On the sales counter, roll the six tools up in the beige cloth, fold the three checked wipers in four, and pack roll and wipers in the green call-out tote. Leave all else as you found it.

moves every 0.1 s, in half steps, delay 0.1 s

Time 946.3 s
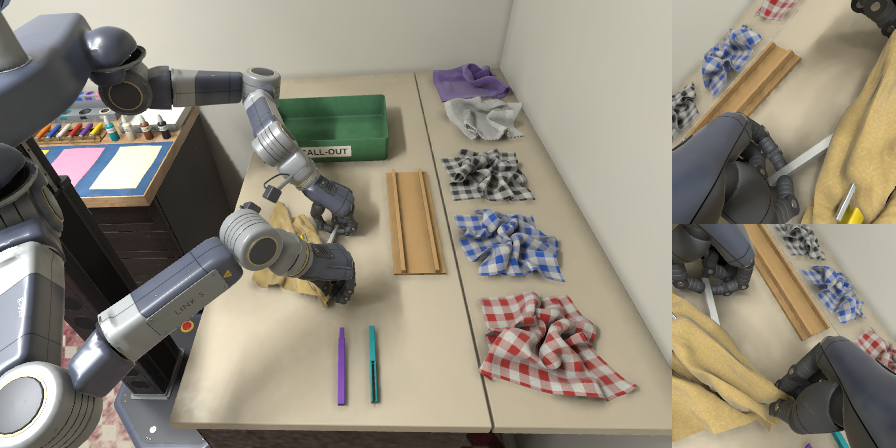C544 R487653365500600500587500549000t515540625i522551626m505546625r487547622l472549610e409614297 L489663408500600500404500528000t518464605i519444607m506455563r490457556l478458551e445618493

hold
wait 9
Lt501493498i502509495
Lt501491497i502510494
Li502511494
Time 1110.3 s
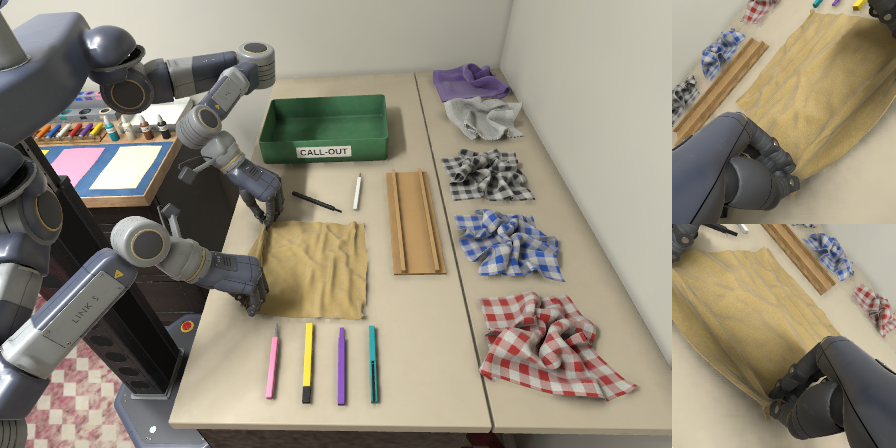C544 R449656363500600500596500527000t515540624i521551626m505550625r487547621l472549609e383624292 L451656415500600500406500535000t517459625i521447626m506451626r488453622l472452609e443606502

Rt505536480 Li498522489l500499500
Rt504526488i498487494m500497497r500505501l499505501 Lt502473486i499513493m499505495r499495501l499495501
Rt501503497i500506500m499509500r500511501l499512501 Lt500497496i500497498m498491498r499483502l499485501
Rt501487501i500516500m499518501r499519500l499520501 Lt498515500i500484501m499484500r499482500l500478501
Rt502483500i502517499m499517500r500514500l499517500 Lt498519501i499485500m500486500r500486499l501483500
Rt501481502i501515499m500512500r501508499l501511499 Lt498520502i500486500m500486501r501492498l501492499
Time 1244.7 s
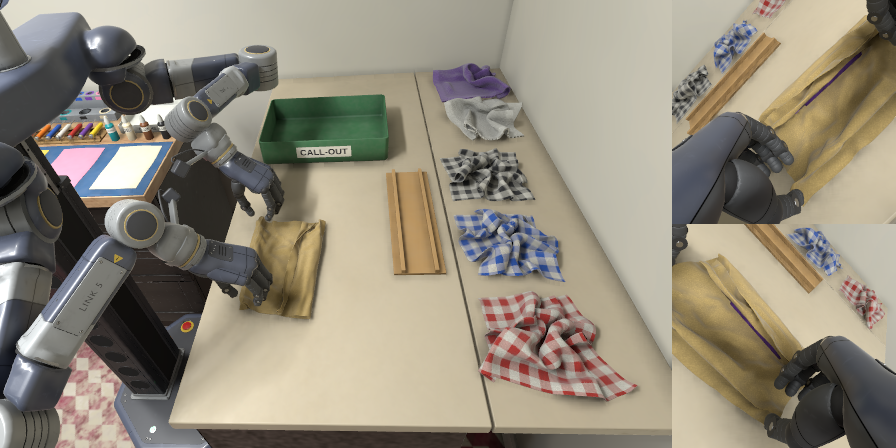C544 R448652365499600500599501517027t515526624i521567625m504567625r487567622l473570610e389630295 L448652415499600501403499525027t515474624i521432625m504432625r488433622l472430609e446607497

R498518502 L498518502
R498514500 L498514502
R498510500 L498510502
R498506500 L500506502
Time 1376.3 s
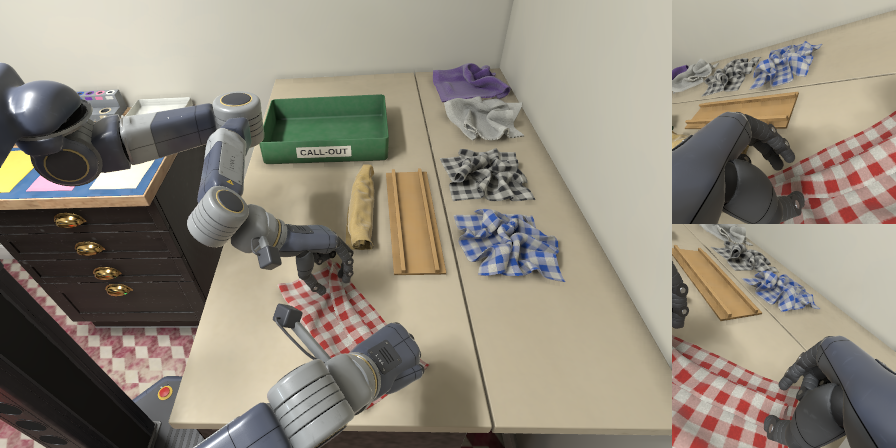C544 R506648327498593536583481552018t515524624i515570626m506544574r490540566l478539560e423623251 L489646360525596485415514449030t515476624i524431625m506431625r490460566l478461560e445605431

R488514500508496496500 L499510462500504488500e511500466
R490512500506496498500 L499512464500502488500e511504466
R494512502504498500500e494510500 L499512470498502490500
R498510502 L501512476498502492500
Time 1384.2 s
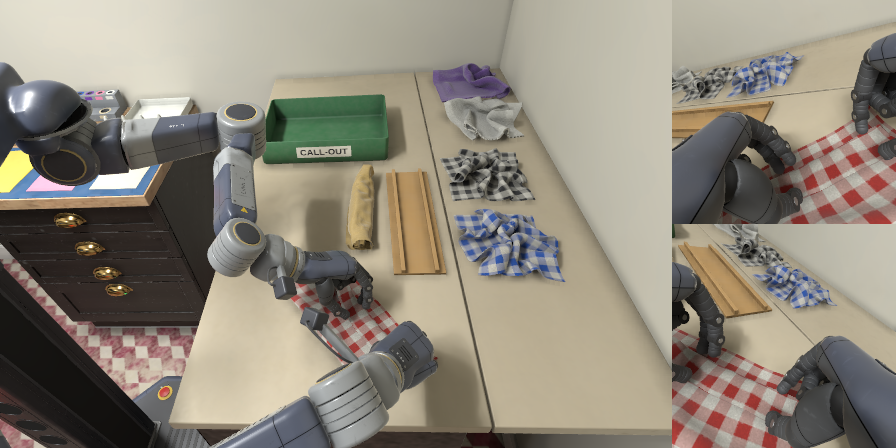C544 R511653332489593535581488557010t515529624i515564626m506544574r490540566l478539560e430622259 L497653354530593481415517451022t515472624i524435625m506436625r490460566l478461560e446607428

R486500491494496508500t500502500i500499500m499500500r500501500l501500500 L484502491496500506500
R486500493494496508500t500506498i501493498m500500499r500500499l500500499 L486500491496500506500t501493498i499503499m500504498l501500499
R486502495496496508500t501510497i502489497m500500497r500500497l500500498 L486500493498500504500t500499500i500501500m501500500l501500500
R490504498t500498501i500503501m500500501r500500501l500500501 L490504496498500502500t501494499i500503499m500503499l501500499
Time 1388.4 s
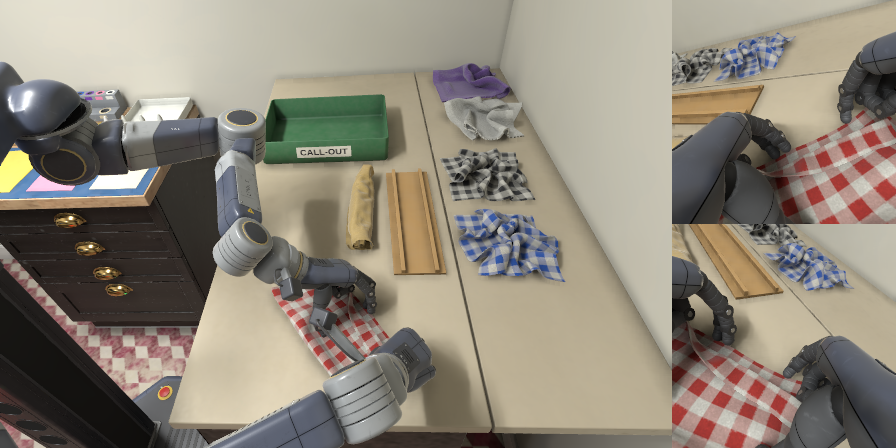C544 R510658331481594528579498561051t516499623i515585625m506544574r490540566l478539560e432619262 L496657352521595476413507451074t516504622i523416626m506415625r490460566l479461559e445611428

R504500506t502546493i504460489 L506504506500500502500t497490500
R504502506t501536493i503472492m500500497r500500497l501501497 L506504504t497491500
R504502504500500500500t500518496i501488497m500500497r500500497l501501497 L506502504
R504500502t499503500i499502503m500500497 L506502506502500500500t497495500
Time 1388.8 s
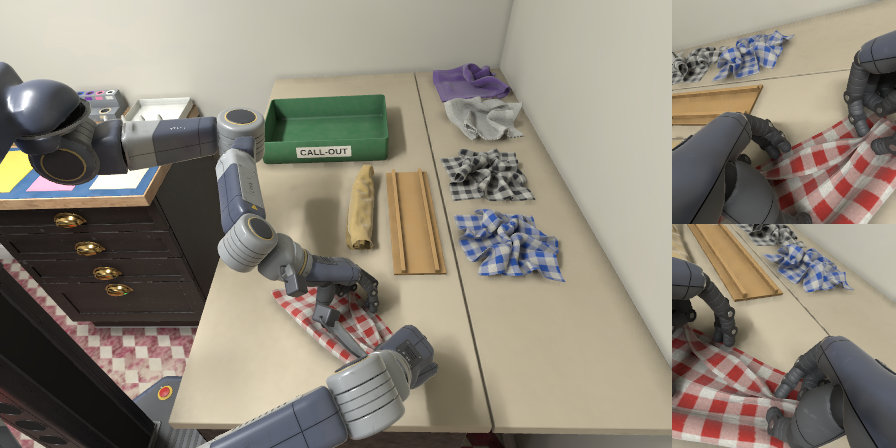C544 R511658332481594528579498561000t517534621i518551618m506544571r490540563l479539557e433619263 L497657353520595475413506451064t515495623i523416626m506415625r490460566l479461559e445611429

R504502504t499500501i499504504m500500497r500500497l500500498 L506502506t498496500
Rt500499501i499505504m500500497r500500497l500500498 L504502504500500500500t498496500
Rt500498501i499505503m500500497l500500498
Rt499497501m500500497r500501499l500501499 Lt499497501
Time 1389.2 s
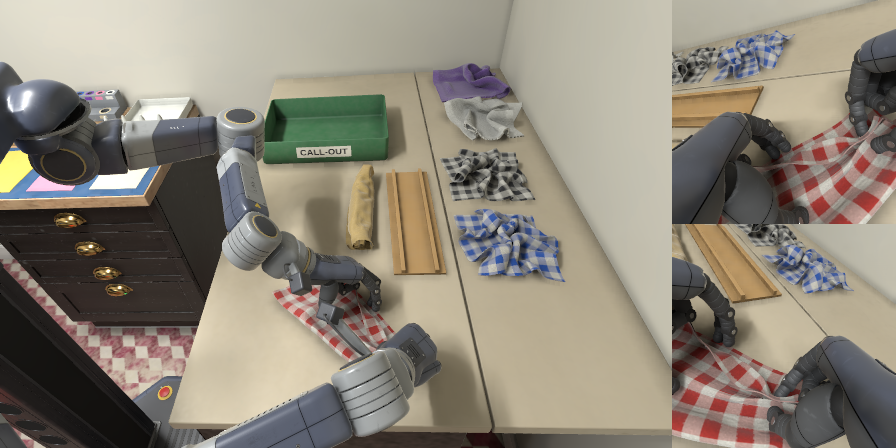C544 R512658332480594528579498561002t516533622i517555623m506544567r490540559l479540554e434619264 L498657354519595476413505451059t514490623i523416626m506415625r490460566l479461559e445611429

Rt499498501i499501501m500500499r499502500
Rt499498501m500500502r499501501l500500502
Rt499498501i500500501m500500504r500500503
Rm500500504l500499503 Lt500498501
Rt499497501i500501501 Lt500499501
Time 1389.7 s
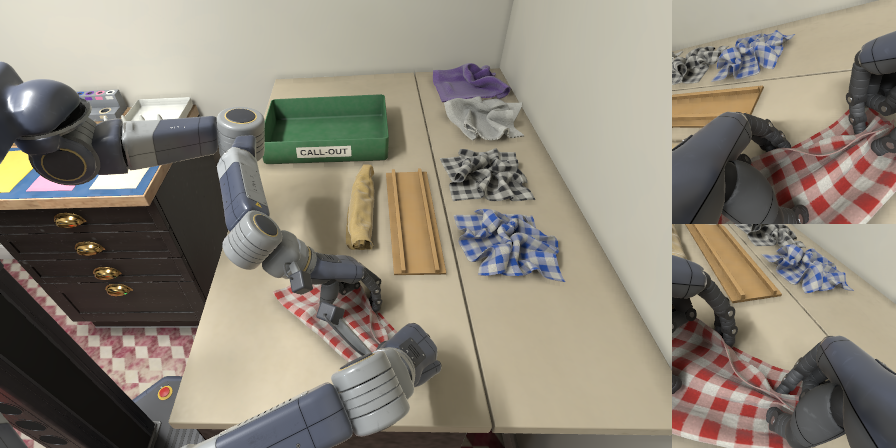C544 R512658332481594528579498561004t516532623i516558625m507544567r490541560l479540554e434619264 L498657354519595475413505451058t514489624i523416626m506416625r490460566l479461559e445611429

R498500500t499490501i499510501m500500502r500500502
R498498500t499480501i499522501m500499503r500500503l500500502
Rt499477501i499526500m500499504r499501503l500500503
R498500500500498500500t499480500r500500502l500500502 Lt500499500
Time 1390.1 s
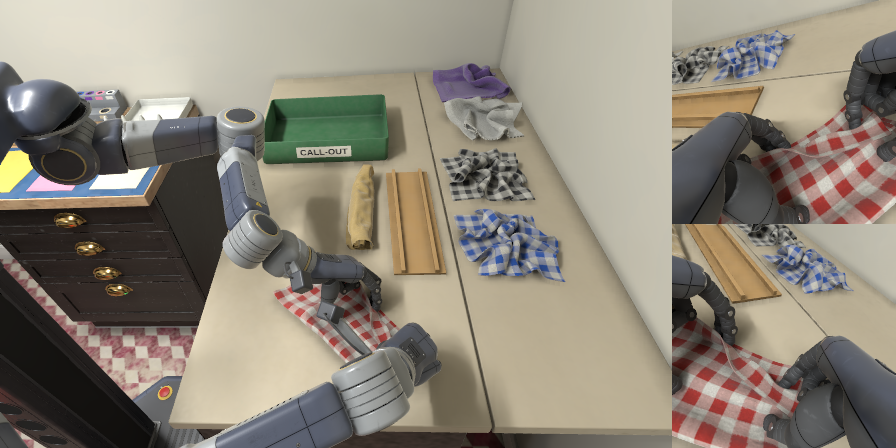C544 R512657332480594528579498561022t516521624i515572626m507543571r490541563l478539557e434619264 L498657354519595475413505452058t515489625i523416626m506416625r490460566l479461559e445611429

Rt499485499m500501503r500500502l500500502 Lt500501500
R498500500500500500500t499489499l501500501
Rr500499501
Rt499497500i500501500
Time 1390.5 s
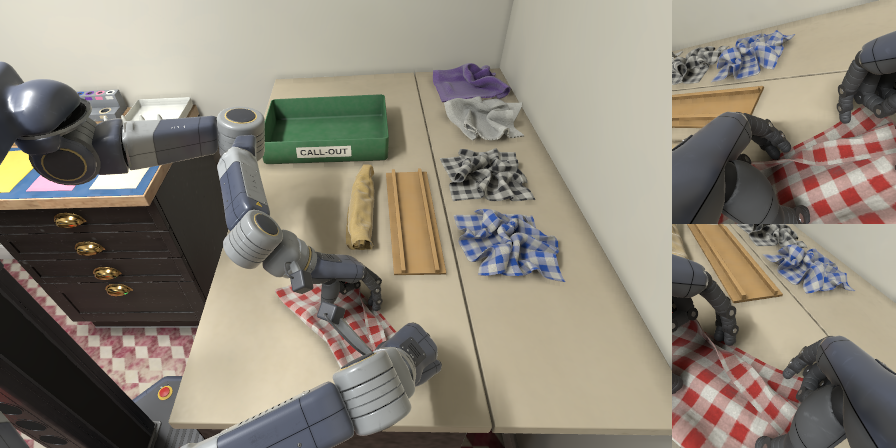C544 R512658332480594528579499562047t515503624i515586626m507544575r490541565l479539559e434619264 L498657354519595475413505451059t515490625i523416626m506416625r490460566l479461559e445611429

Rt500509501i501495500m500500499
Rt500520500i501486499m500500497r500500497l500500498 Lt500501500
Rt501530498i502476497
Rt499499500i499505500m500500501r500500501l500500501
R500500502t499488500r500500502l500500502
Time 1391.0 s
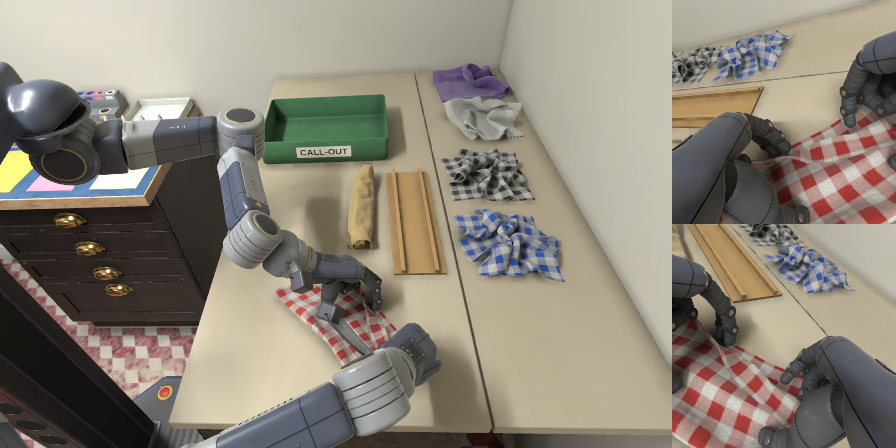C544 R512658332480594528579499562019t516523624i516569624m507544572r490540563l479539558e434619264 L498657354519595475413505451059t515490624i523416626m506416625r490460566l479461559e445611429

Rt500483501
Rt499489500r500500501 Lt500502500
hold
hold
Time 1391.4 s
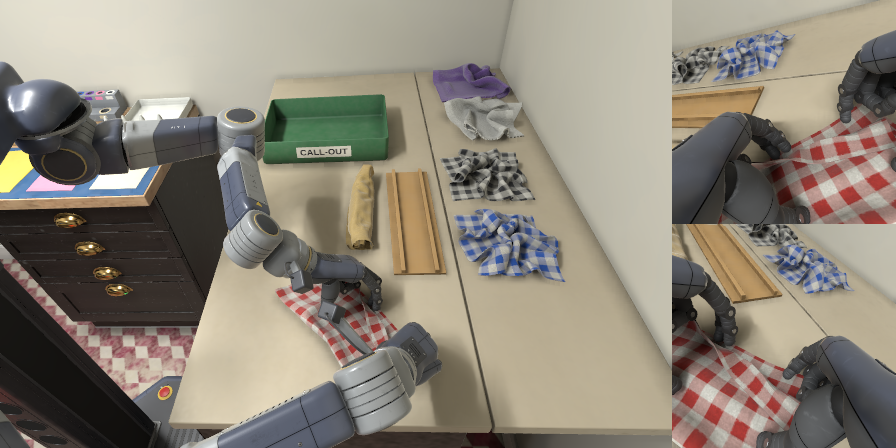C544 R512658332480594528579499562042t516508625i515585626m507544574r490540566l479539560e434618265 L498657354519595475413505451059t515490624i523416626m506416625r490460566l479461559e445611429

hold
Rt499499499
hold
Rt499500500
Rt500501500
R498498500
R498492498t500502500 L498502500502500498500
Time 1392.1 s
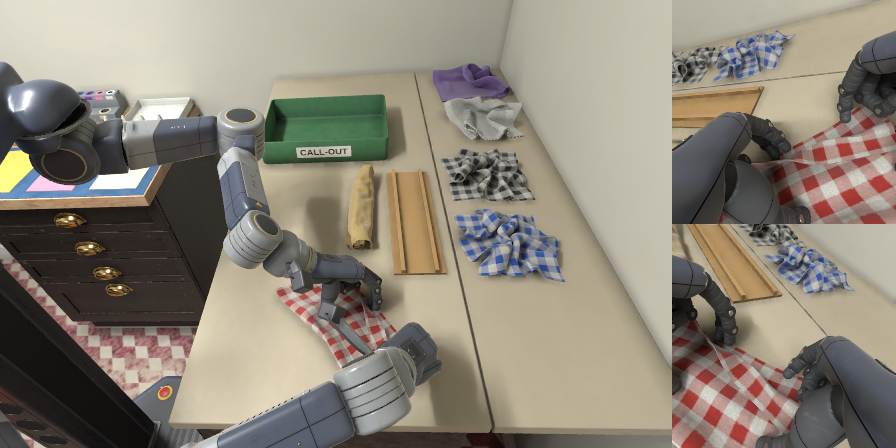C544 R512658332480594528579499562045t515505624i515586626m507544575r490540566l479539560e434618265 L498657354519595475413505451060t515490624i523416626m506416625r490460566l479461559e445611429

R498486498 L498500500502500496500
R498478496502502498500 L496498500502498494500
R498474494t500501500 L496496500504498492500
R498472492502502498500 L496494498504498492500
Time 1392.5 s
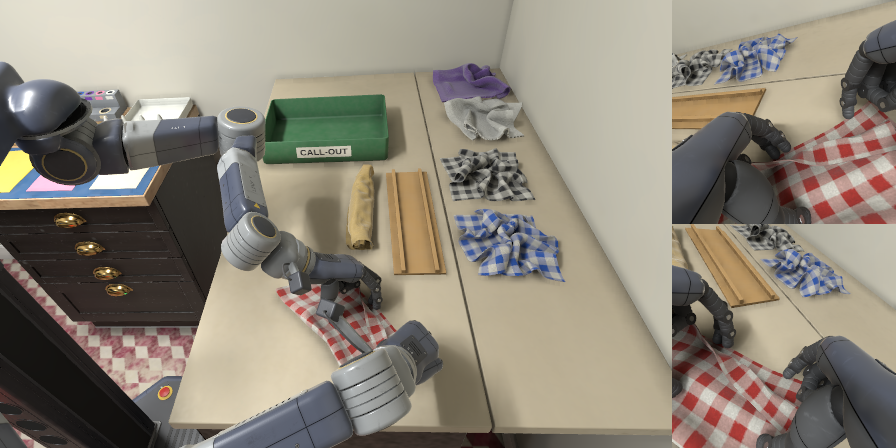C544 R512654331481594529579498561044t515506624i515586626m507544575r490540566l479539560e434617263 L498657354522595477413509451061t515491624i523416626m506416625r490460566l479461559e445610429

R500474488502502498500 L496492500502498492500
R505478476502504498500 L498492504502498492500
R509480468502504500500e498486492 L500494506502500492500t500499500e502490500
R511480464502504500500 L502494508502500492500
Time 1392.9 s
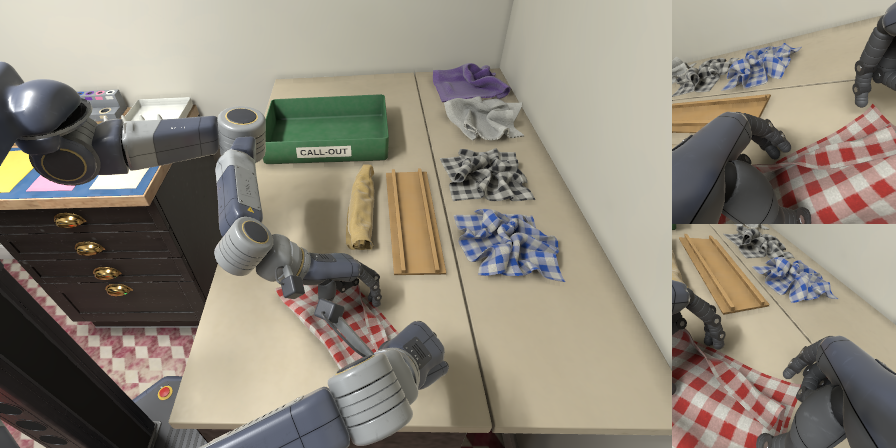C544 R514649326483594531581496559043t515507624i515586626m507544575r490540566l479539560e433615261 L498655354528594480414515450061t515492624i523416626m506416625r490460566l479461559e445609428

R511480464502504500500 L504496512502502490500
R511482464504506500500 L504498512502502490500
R511480464504506500500 L504496512502502490500
R511480464502504498500 L506496512502502490500
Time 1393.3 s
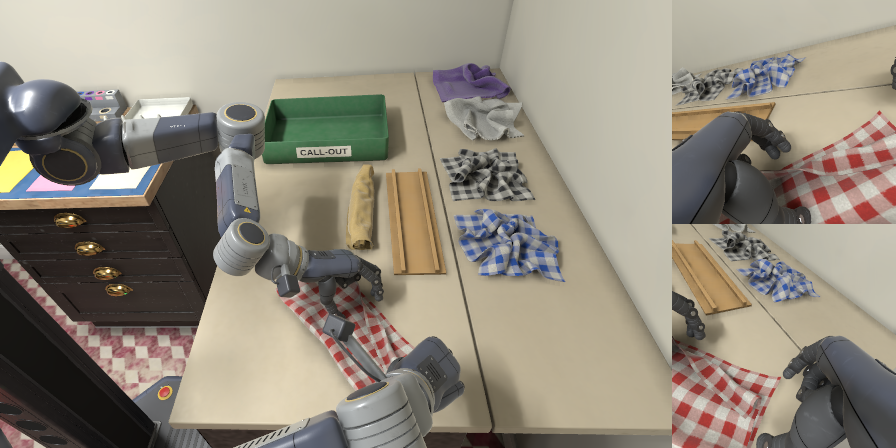C544 R517645318484593534583495555043t515507624i515586626m507544575r490540566l479539560e433613259 L500655357535592481415522452060t515491624i523416626m506415625r490460566l479461559e444609431

R511482464502504498500 L506498512500502492500
R509484462502506500500 L508498510500500494500
R509486462500506500500 L510498510
R512488460500506500500 L510500510
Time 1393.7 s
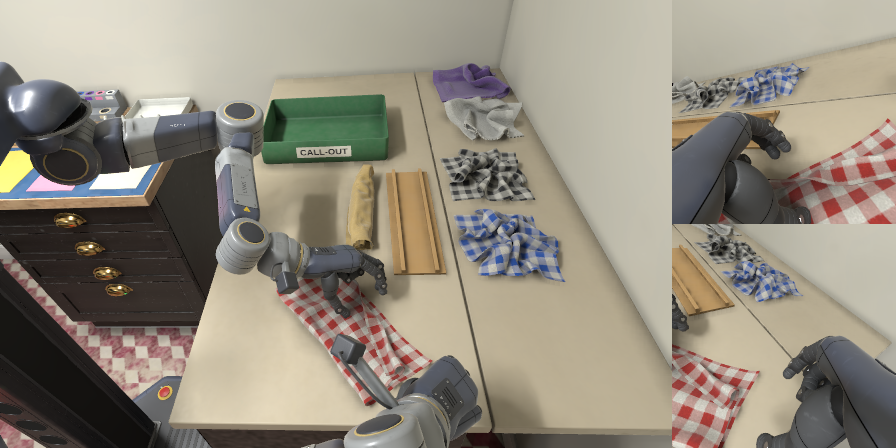C544 R520641310486592535585493552043t515507624i515586626m507544575r490540566l479539560e432612258 L502654359539590481416526452060t515491624i523416626m506416625r490460566l479461559e444609433

R512488460500504500500e504484502 L510500510
R511488462500504500500e506480502 L510498508
R511490462500506500500 L510498508
R511490462498506500500 L510498508
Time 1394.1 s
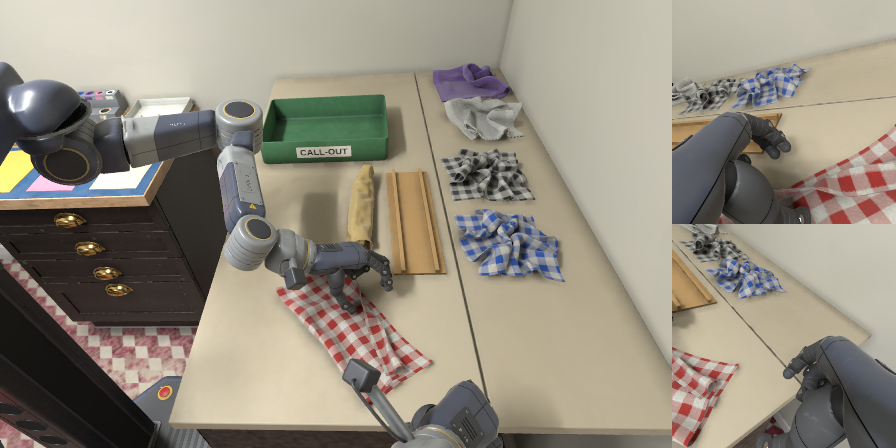C544 R523639302486592536587493549043t515507624i515586626m507544575r490540566l479539560e433609258 L504654361539590481416526452060t515491624i523416626m506415625r490460566l479461559e443609434

R509488466498504500500 L508498508
R505490474500504500500 L506498506
R503494484 L504498504
R500496492
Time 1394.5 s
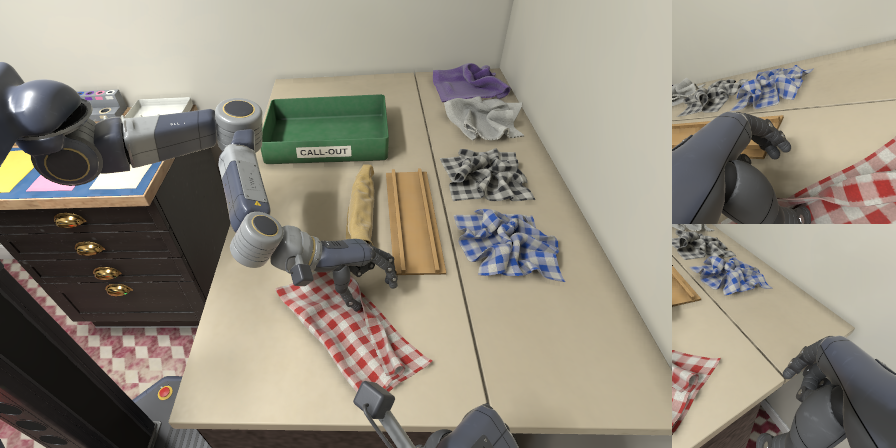C544 R525637295488592536588494546043t515507624i515586626m507544575r490540566l479539560e433607258 L506654362538590482416526452060t515491624i523416626m506415625r490460566l479461559e443609434

hold
hold
hold
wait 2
R496500504 L498500502
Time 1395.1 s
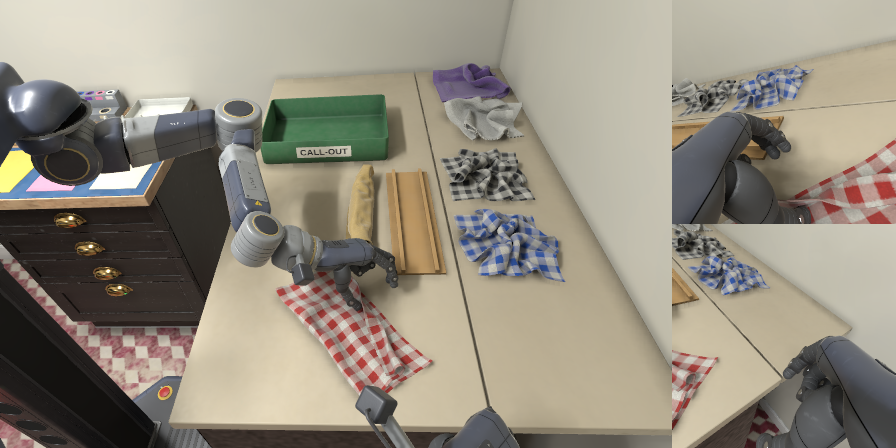C544 R526637294488592536588494546043t515507624i515586626m507544575r490540566l479539560e434606258 L507654362539590482416526452060t515491624i523416626m506415625r490460566l479461559e443609435

hold
hold
hold
L500498498
L504498492e504496492
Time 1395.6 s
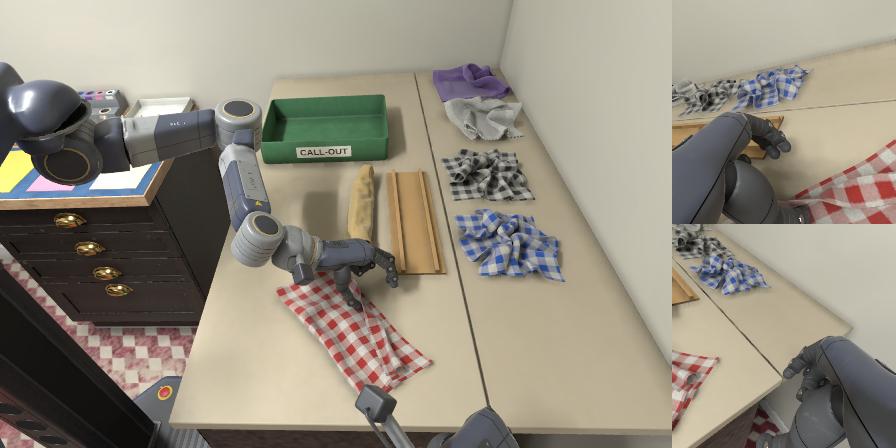C544 R526637295488592536588494546043t515507624i515586626m507544575r490540566l479539560e434606258 L507654362539590482416526452060t515491624i523416626m506415625r490460566l479461559e443609435

L508498488e506494488
L511496486e509496480
L511496484e509498478
L513496484
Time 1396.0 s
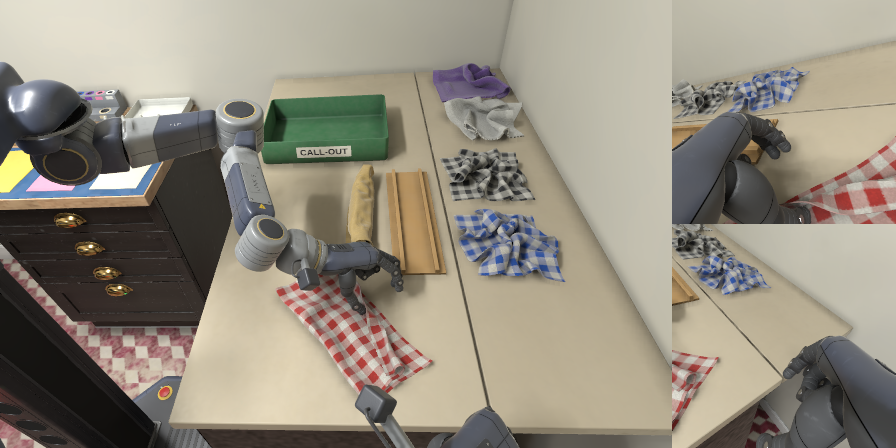C544 R526637295488592536589494546043t515507624i515586626m507544575r490540566l479539560e434606258 L509654359538590482416526452060t515491624i523416626m506415625r490460566l479461559e445608431

L513498484
L513498484
L511498484
L509498484
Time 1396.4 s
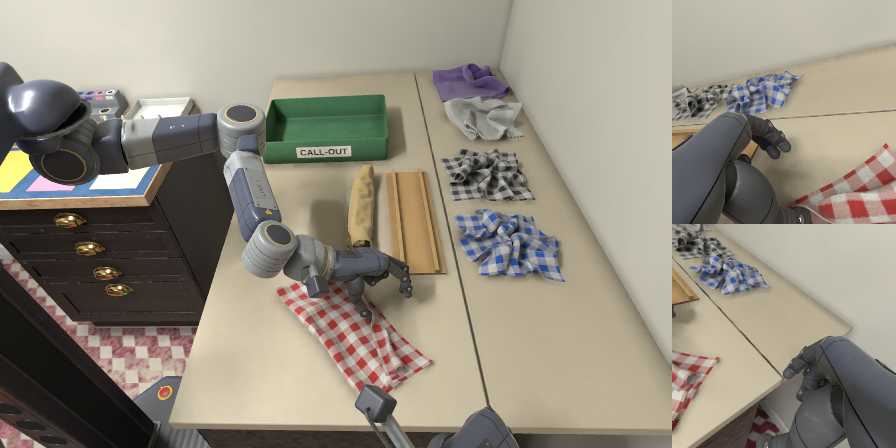C544 R526637295488592536589494546043t515507624i515586626m507544575r490540566l479539560e434606258 L513654355538590482416526452060t515491624i523416626m506415625r490460566l479461559e446608427

L509498482
L509498482
L509498482
L509498484
